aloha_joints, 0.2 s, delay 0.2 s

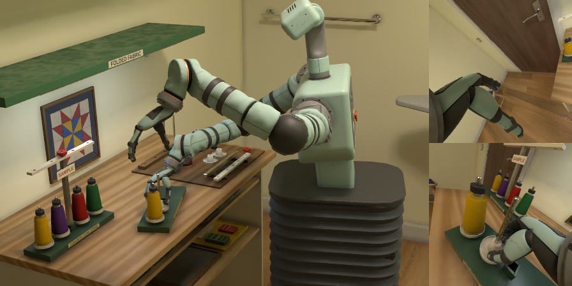R joints 59 18 -56 77 58 -55 65, 532 103 56, -15 42 -89, 93 38 2, 30, tips 12 18 105, 17 61 105, 3 61 106. L joints -9 103 42 104 114 -115 97, 409 522 394, 0 0 -100, -71 -71 0, 81, tips 13 10 103, 18 -89 104, 3 -90 105. Torso joints 245. Base. Camera -64 1917 948, 21 -92 -34, -98 -21 -3
[-0.156, 1.791, 0.737, 1.811, 1.995, -2.008, 1.692, 1.00, 0.013, 0.010, 0.103, 0.018, -0.089, 0.104, 0.003, -0.090, 0.105, 1.028, 0.308, -0.973, 1.352, 1.010, -0.965, 1.141, 0.37, 0.012, 0.018, 0.105, 0.017, 0.061, 0.105, 0.003, 0.061, 0.106, 0.245, 0.000, 0.000, 0.000]

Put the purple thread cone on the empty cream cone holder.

[-0.156, 1.791, 0.737, 1.813, 1.994, -2.008, 1.694, 1.00, 0.013, 0.010, 0.103, 0.018, -0.089, 0.104, 0.003, -0.090, 0.105, 1.048, 0.426, -0.940, 1.506, 1.070, -1.072, 1.249, 0.18, 0.014, 0.028, 0.103, 0.017, 0.057, 0.105, 0.003, 0.058, 0.104, 0.245, 0.000, 0.000, 0.000]
